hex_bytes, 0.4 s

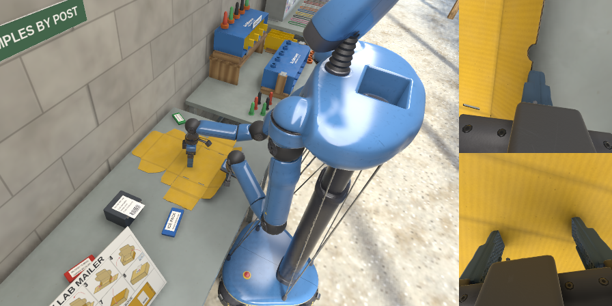R -95 1192 1152, -4 100 0, -2 0 100, 93. L 106 1162 1019, -5 93 37, 90 20 -38, 0. Base. Camera 1207, 7 70 71, 100 -9 0

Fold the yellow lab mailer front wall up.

8007FA7FE7FC7EF7EE00088157D7D2AB37AA90BFF5800800800
